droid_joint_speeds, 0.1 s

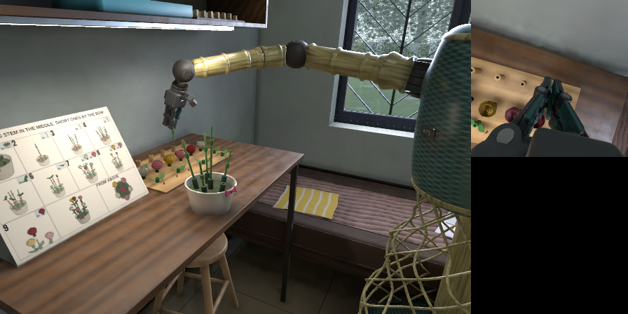R joints 101 52 70 70 -97 -70 56, 948 -554 131, 28 -20 -94, -57 -82 0, 4. Torso joints 611. Camera 839 855 493, -11 -93 -34, -99 11 2

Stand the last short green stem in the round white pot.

[0.08, 0.03, 0.11, 0.35, -0.15, -0.22, 0.30, 1.00, 0.001]
